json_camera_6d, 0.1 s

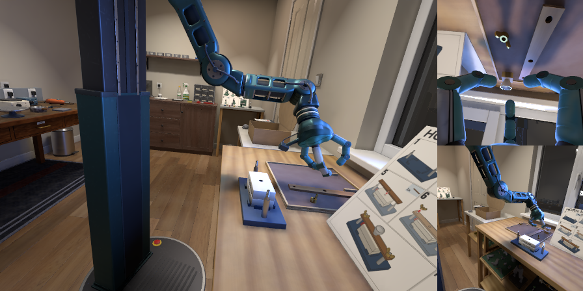R 320 70 596, 45 89 12, 49 -35 80, 50, tips 0 -33 138, 29 17 138, -29 17 138. Base. Camera 309, 9 -95 -29
{"arm": {"position": [0.320, 0.070, 0.596], "rotation": [-0.748, 0.301, 0.592, 0.490, -0.352, 0.798], "gripper": 0.050, "thumb": [0.000, -0.033, 0.138], "index": [0.029, 0.017, 0.138], "middle": [-0.029, 0.017, 0.138]}, "base": [0.000, 0.000, 0.000]}

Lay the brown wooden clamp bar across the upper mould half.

{"arm": {"position": [0.326, 0.069, 0.603], "rotation": [-0.896, 0.319, 0.310, 0.233, -0.257, 0.938], "gripper": 0.050, "thumb": [0.000, -0.034, 0.139], "index": [0.029, 0.017, 0.138], "middle": [-0.029, 0.016, 0.138]}, "base": [0.000, 0.000, 0.000]}
